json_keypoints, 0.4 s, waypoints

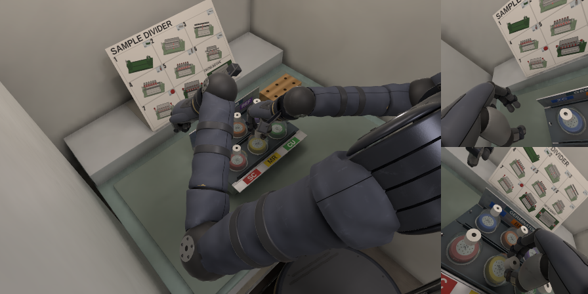R 484 120 150, 2 -1 -100, 97 22 2, 17, tips 15 30 124, 24 62 125, 6 61 126, -10 43 56, -22 41 51. L 528 307 235, 1 0 -100, -84 -54 -1, 31, tips 15 -24 124, 24 -70 125, 7 -70 125, -10 -40 66, -21 -39 60. Base. Camera 18 456 836, 55 -24 -80, -48 -88 -6
{"right": {"points": [481.4, 121.1, 270.5, 465.9, 116.3, 150.2, 501.5, 124.4, 150.8], "thumb": [15.3, 29.7, 124.3], "index": [24.0, 61.7, 125.3], "middle": [6.4, 60.8, 125.6], "ring": [-10.0, 42.6, 55.9], "little": [-21.8, 41.3, 51.2]}, "left": {"points": [527.2, 306.9, 355.1, 506.8, 292.8, 235.0, 550.0, 320.5, 235.3], "thumb": [14.7, -23.8, 124.3], "index": [23.8, -70.1, 125.0], "middle": [6.7, -70.2, 125.4], "ring": [-9.7, -40.3, 66.0], "little": [-21.5, -39.3, 59.7]}, "base": [0.0, 0.0, 0.000]}

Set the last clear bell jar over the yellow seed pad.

{"right": {"points": [481.5, 121.3, 272.6, 463.5, 115.9, 152.2, 504.3, 125.3, 153.0], "thumb": [15.1, 26.6, 124.4], "index": [24.1, 65.0, 125.6], "middle": [6.5, 64.2, 125.6], "ring": [-10.2, 42.8, 55.5], "little": [-21.4, 41.3, 51.3]}, "left": {"points": [527.2, 306.9, 355.2, 506.6, 292.6, 235.0, 550.2, 320.6, 235.3], "thumb": [14.8, -23.9, 124.4], "middle": [6.7, -70.2, 125.3], "ring": [-9.7, -40.3, 66.2], "little": [-20.8, -39.0, 59.4]}}
